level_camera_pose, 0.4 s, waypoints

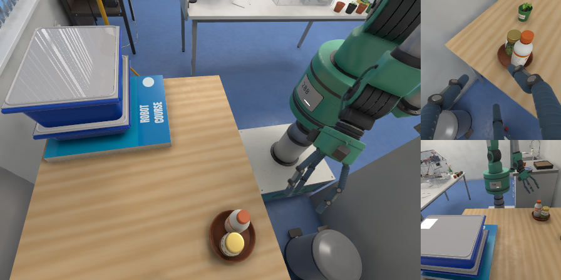R 309 515 160, -34 74 -57, -93 -37 8, 90. Camera 690, 8 84 54, 100 -10 0
R577629290466574443407463508090

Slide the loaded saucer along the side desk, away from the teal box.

done
